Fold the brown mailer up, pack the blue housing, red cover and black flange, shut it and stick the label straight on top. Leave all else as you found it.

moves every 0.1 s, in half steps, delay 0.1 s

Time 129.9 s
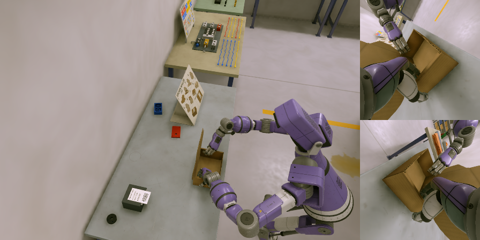C545 R559832519454588516473503404043t515518624i521576625m504576625r487576622e655804548 L544834462461592507476497403044t515483625i521423626m504424625r488424622e583776369

R527424492486506481500 L528420495506496494500
R528448499488512489500 L526430503505496496500
R527472508489518496500 L525440509505494498500e502476492
R529492523489520499500 L523446515507492499500e500478496
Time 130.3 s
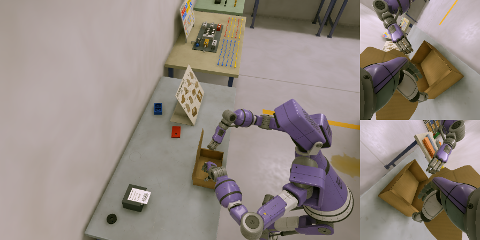C545 R564821519463592511467498406043t515518624i521576625m504576625r487576622e654800550 L549820462463592509479501402044t515483625i521424626m504424625r488424622e585772365

R527498538490520501500 L521450521508490502500
R524504548490520501500 L519452524508490502500
R521506553491518500500 L519450527508490502500
R516506553492516498500 L516452525507492504500
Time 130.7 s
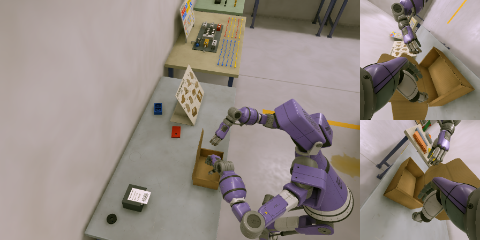C545 R570821527464593509453491412043t515518624i521576625m504576625r487576622e663802555 L554809466461591511487506401044t515483625i521424626m504424625r488424622e584768365

R516508553490514497500 L513450526509492505500
R516506554490514497500 L510452526509492505500
R516506554491514495500 L508452527507492504500
R515508559490514492500 L506452526506492506500
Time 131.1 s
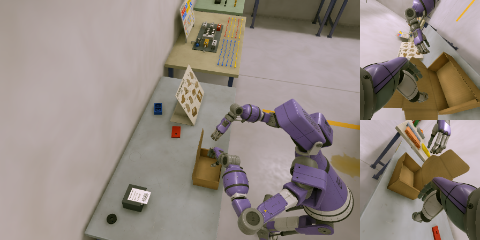C545 R574822539467594507443486419043t515518624i521576625m504576625r487576622e670802557 L556798472457589514493512401044t515483625i521424626m504424625r488424622e582766368

R516508562489514491500 L504450525508492507500
R517506564489514491500 L502446526508492507500e487482523
R517504564489514491500 L499440527510492508500e488476521
R517504564489514491500 L496436528510492508500
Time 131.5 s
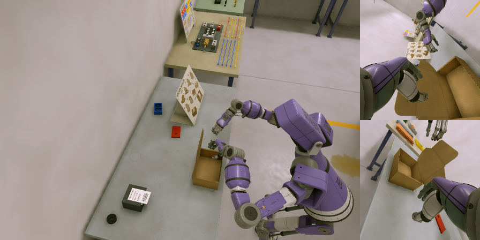C545 R578823552474596501434483427043t515518624i521576625m504576625r487576622e673800559 L557786478452586516498517401044t515483625i521424626m504424625r488424622e580764373

R516502562490514490500 L495438525508492507500
R517500564489516487500 L495444522508494507500
R518500563486516488500 L493446521508494507500
R512500541 L489430524509494509500
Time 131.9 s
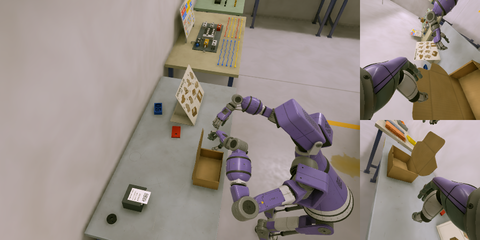C545 R582824566482598495425483436043t515518624i521576625m504576625r487576622e674797561 L555773483447583519502523403044t515483625i521424626m504424625r488424622e577759378

R503500511499502497500 L487420527509494509500
R500500500 L486420524510494508500e491462532
L487434520508494507500
L493464512
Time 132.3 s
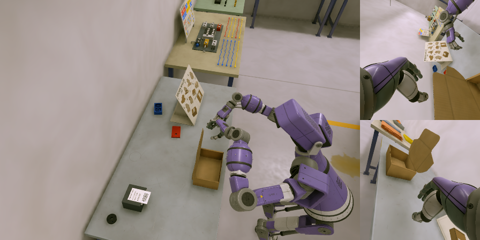C545 R583824569484598493423483438043t515518624i521576625m504576625r487576622e673796562 L552756489441578521505530405044t515483625i521424626m504424625r488424622e575753385

L498488503
hold
hold
hold
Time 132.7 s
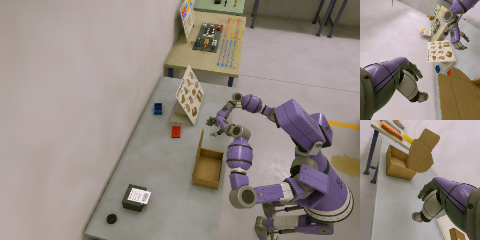C545 R583824569484598493423483438043t515518624i521576625m504576625r487576622e673796562 L552753489440577521506531405044t515483625i521424626m504424625r488424622e575750387

B505499496
B513497489
B522494480
B530492473
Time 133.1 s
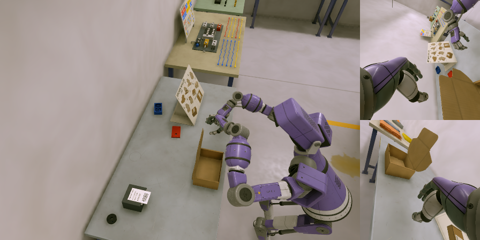C545 R583824573483598494422483440043t515518624i521576625m504576625r487576622e673796563 L550753494440577523504531405044t515483625i521424626m504424625r488424622e572751390

B538490467
B544488462
B550487456
B556485451
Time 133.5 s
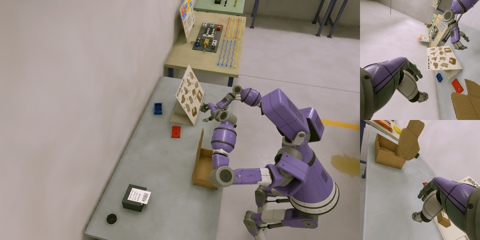C545 R584824596483598496416483449043t515518624i521576625m504576625r487576622e673796576 L543753521443577529494531405044t515483625i521424626m504424625r488424622e556751413

B560483447
B564481443
B565481441
B567481440
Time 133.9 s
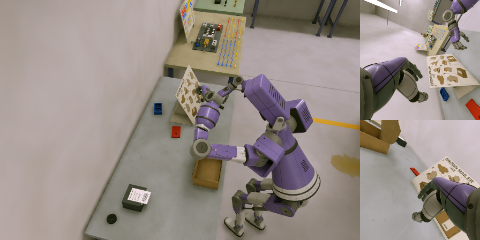C545 R591824630482598499408483463043t515518624i521576625m504576625r487576622e675796595 L538753563449577538478531407044t515483625i521424626m504424625r488424622e533751453

B567481440
B566481442
B563481444
B561482446
